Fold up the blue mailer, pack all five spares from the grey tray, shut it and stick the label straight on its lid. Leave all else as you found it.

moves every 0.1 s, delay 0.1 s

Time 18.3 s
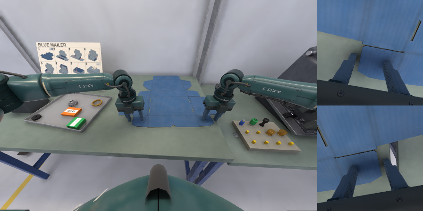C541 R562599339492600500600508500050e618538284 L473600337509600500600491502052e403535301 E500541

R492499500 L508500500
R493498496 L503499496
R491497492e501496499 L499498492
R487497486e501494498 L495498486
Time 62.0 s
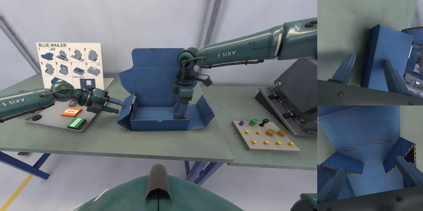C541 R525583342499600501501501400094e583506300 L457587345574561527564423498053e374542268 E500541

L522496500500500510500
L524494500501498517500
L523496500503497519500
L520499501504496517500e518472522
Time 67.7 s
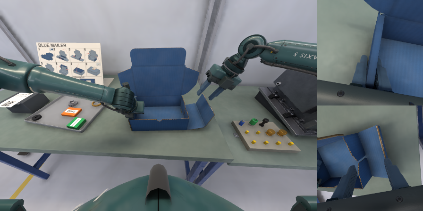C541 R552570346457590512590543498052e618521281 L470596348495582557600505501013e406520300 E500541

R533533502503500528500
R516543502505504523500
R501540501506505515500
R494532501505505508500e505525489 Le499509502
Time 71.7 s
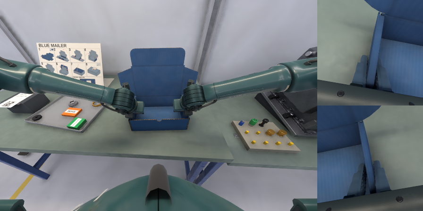C541 R531594350504581558600493503015e595520300 L470596348495581558600506501012e406521300 E500541

hold
R503504503
R503506503
R503508503500501498500
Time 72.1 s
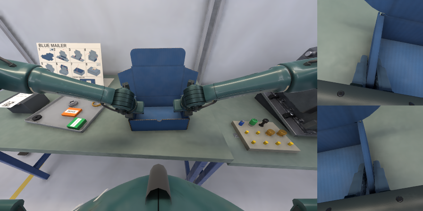C541 R531594350504581558600493503014e595521300 L470596348494581558600506501012e406521300 E500541

R503510503
R504514503
R505518503
R506521503
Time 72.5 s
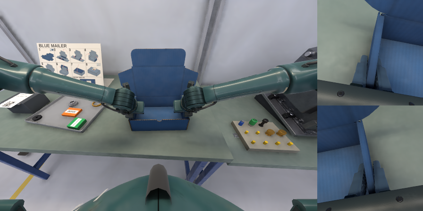C541 R531595350504581559600493502014e595521301 L470597349494581558600506501012e407521301 E500541

R506523503
R507525503
R507526503e499509503
hold
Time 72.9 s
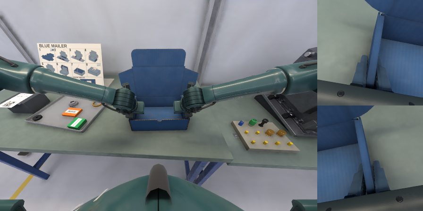C541 R531597350504582557600493502014e595522301 L470597349494581558600506501012e407521301 E500541

hold
R507523504
hold
hold
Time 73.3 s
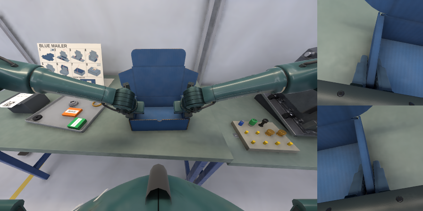C541 R532597350505582556600493502014e595521301 L470597349494581558600506501012e407521301 E500541

hold
R503510503501500499506 L497507504504501500506
R500498501501500500500 L500501504504502498500
R499488500502501500500 L501493505504503499500
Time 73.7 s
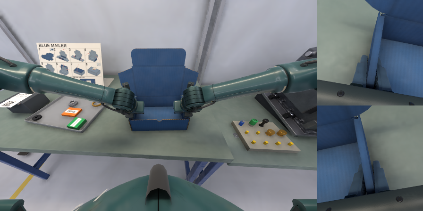C541 R531596349504583555600494502014e595521300 L470596348495581558600505502012e407520300 E500541

R499482500 L500487505503503500506
R500488499500501499506 L500489502501502501500
hold
R501500500500501498506
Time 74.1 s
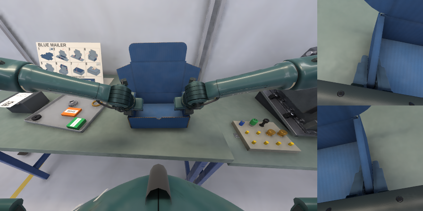C541 R531591349504582557600495500011e596519299 L470592349499580561600503498011e404519298 E500541

R500500500
hold
hold
B501504499
B503510497
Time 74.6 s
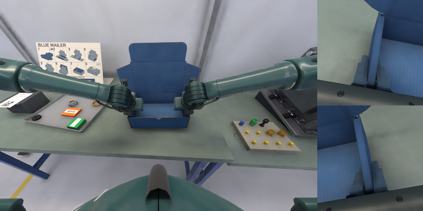C541 R531591349504582557600495500011e596519299 L470592349499580561600503498011e404519298 E500541

B505517495
B507523493
B508528492
B509531491
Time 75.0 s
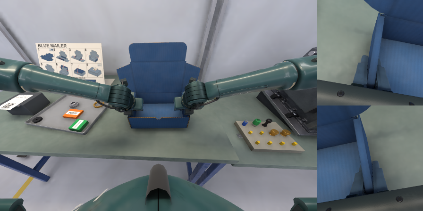C541 R531591349504582557600495500010e596519299 L470592349499580561600503498011e404519298 E500541

B510532490
B510532490
B509531491
B508527492
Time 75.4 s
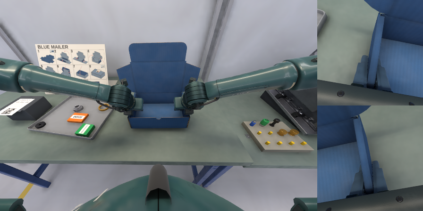C541 R531591349504582557600495500010e596519299 L470592349499580561600503498011e404519298 E500541

B507522493
B505517495
B503510497
L500500499
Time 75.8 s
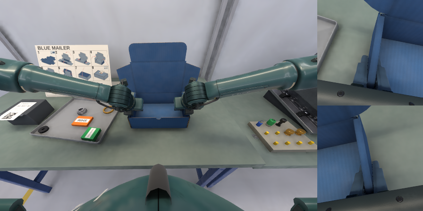C541 R531591348504582557600495500010e596519298 L470592349499580560600503498011e404519298 E500541

hold
hold
hold
hold
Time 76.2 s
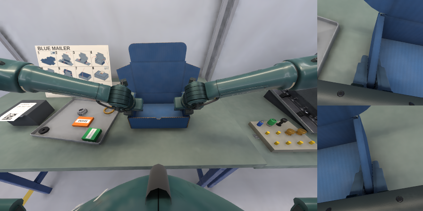C541 R531591349504582557600495500010e596519299 L470592349499580561600503498011e404519298 E500541

R500501500500500500490 L500501500500500500490
R500506500 L500506500
R500512500 L500511500
R500512500 L500512500
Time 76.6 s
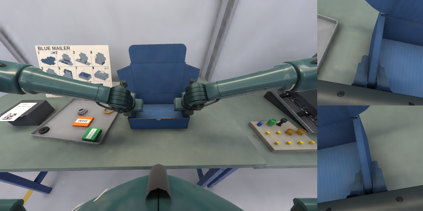C541 R531594349502582557600497500009e597520299 L470595349500580560600501499009e404521298 E500541

R501509500 L500510500
R500507500 L499510499
R500506501502500496521 L499511499502500501521
R500505501
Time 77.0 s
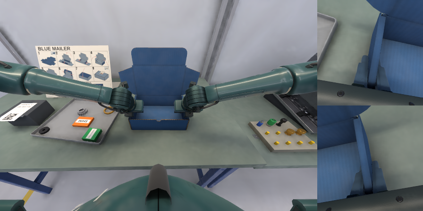C541 R531596349501583555600498501011e597522299 L470596350500581559600502498010e404522299 E500541

R500503501 L499508500
hold
L499508499502500501500
hold
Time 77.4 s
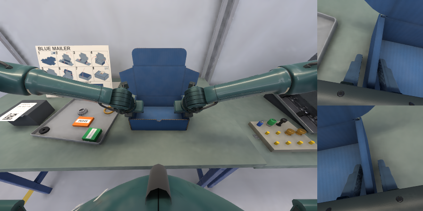C541 R531596349503582557600496501030e596522300 L470596350499581559600502498030e404522299 E500541

hold
R499491498 L499495498
R499476496 L499481496
R500459495 L499460495
R503448493500502500503 L497448492501500500509
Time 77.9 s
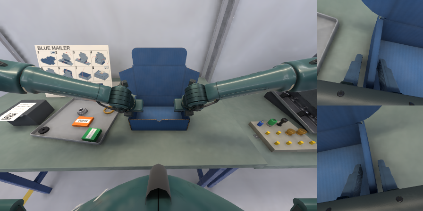C541 R531591347504582557600495501030e597519298 L470592348499580559600503498030e404520298 E500541

R514451492497510505500 L484456483494500500500
R526460492494520510503e521485477 L468472473486501501519
R534473493492526513500e523493477 L457490467481502501500
R538485494491529514504e524502479 L450504463477502500519
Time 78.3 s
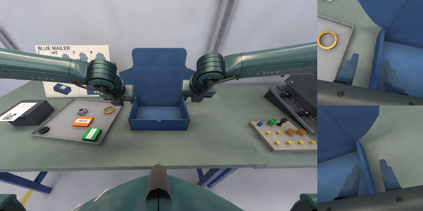C541 R539569344506586551598505480036e606510287 L461574339499587549600503496052e390512283 E500541

R539491495491530515500e524506479 L447510462476502500500
R538491494491530515503 L447510462476503500517
R538490494491529514500 L450513463477502501500
R535490495492527513500 L456517467479502501500
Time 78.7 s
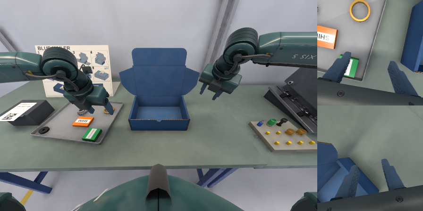C541 R554565342505593537580519443043e614512280 L441577324501598520600501492075e379518271 E500541

R528493496494522510500 L473523480487501501500e490512486
R520495497495516507500 L489526492e497505496
R510498499497508504500 L498518499498500501500e500504503
R503500500499503501500 L499507500499500500500e501501502
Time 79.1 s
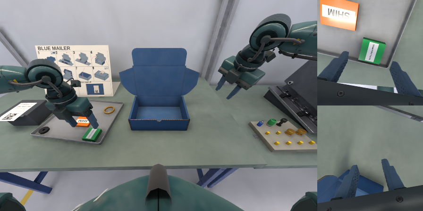C541 R566561340500596527553523418043e620515273 L428585315500600501600500490079e373524264 E500541

hold
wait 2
R500500500
hold
R501500499 L500500499
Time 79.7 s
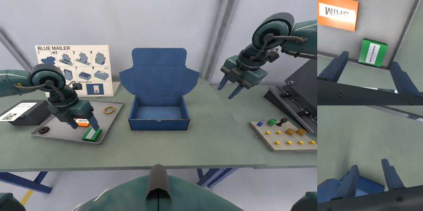C541 R567561340500597526550522416043e621515273 L428587315500600500600500490079e374524264 E500541

hold
hold
hold
L502507500500502500495
L504514501500503500492
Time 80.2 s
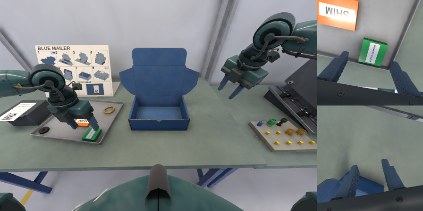C541 R568561339500597526550522417043e621515273 L428587315500600500600500490079e373524264 E500541

L504519501500503500500
L502520500500502500500
L501519500
L500516500500500500477
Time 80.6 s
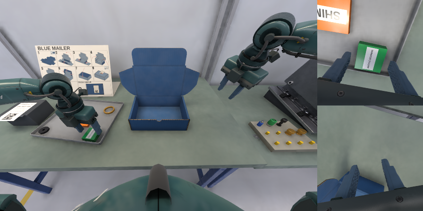C541 R568561339500597526550522417043e621515273 L430595315500600500599500486071e374526266 E500541

L500510500
hold
hold
hold
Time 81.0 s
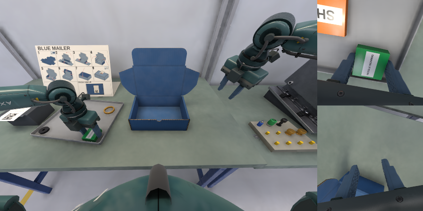C541 R568561339500597526550522417043e621515273 L430599315500600500599500486055e374527267 E500541

L500488500
L501474501
L507462503
L516456506500499500500e510479509
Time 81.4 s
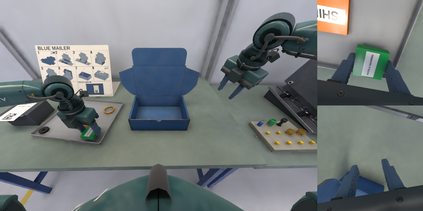C541 R568561339500597526550522417043e621515273 L430594315500600500599500486054e374526266 E500541

L533464513500497500500
L548477519500496500500
L554484521500495500500
L555486522500495500500e544479539
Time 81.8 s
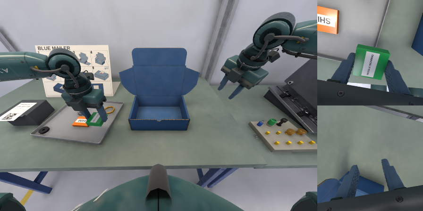C541 R567561339500597526550522417043e621515273 L443578321500600500599500490054e383516277 E500541

L556489522500496499500e548482536
L557493523500497499500e549488533
L557497524
R500500500 L556499524501499500500
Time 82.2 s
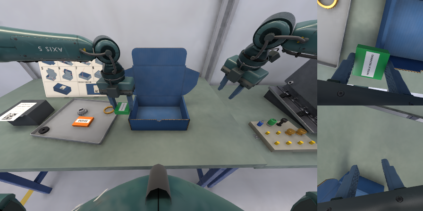C541 R568561339500597526550522417043e621515273 L468573330500600499600500496054e404508293 E500541

L556500525501499500500
L556500525501499499500
L556500525501499499500e559506514
L553502524501499500500
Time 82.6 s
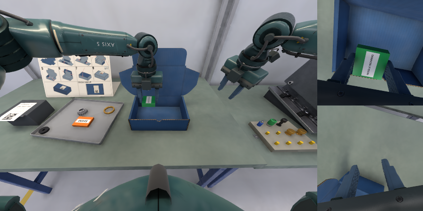C541 R567561339500597526550522417043e621515273 L493573341500600499600500498054e429510304 E500541

L544511520501499500500
L532521515
L517528510
L505531505
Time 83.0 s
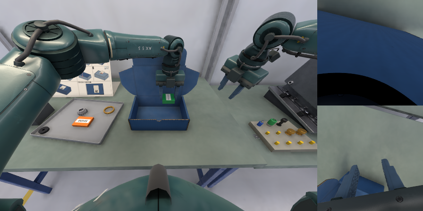C541 R567561339500597526550522417043e621515273 L513577349500600499600500499054e451516308 E500541

L499532502
L499532500
L499529500
L499525500
